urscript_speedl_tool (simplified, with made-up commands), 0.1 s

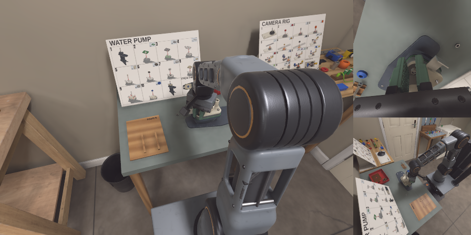R 89 491 454, 0 100 0, -88 0 48, 15. Base. Head -14 49. Camera 590, 0 75 66, 100 0 0

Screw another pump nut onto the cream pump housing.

speedl(in_tool([-0.004, -0.030, -0.001, -0.01, 0.00, -2.08]), a=5)
rq_move(214)
set_base([0.000, 0.000, 0.00])
set_head([0.00, 0.00])
